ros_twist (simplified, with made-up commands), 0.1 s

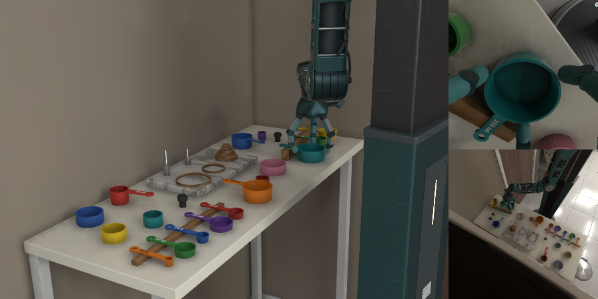R 303 -288 41, 0 0 -100, -44 90 1, 85, tips 0 -51 153, 44 25 152, -44 26 152. Base. Camera -588 1151 590, 62 -72 -31, -77 -64 -3

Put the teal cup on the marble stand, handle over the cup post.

twist: {linear: {x: 0.002, y: -0.002, z: -0.003}, angular: {x: 0.00, y: 0.00, z: 0.00}}
gripper: {position: 0.066}
thumb: {thumb_x: 0.000, thumb_y: 0.074, thumb_z: -0.015}
index: {index_x: -0.099, index_y: -0.057, index_z: -0.015}
middle: {middle_x: 0.096, middle_y: -0.060, middle_z: -0.015}
cmd_vel: {linear: {x: 0.000, y: 0.000}, angular: {z: 0.00}}
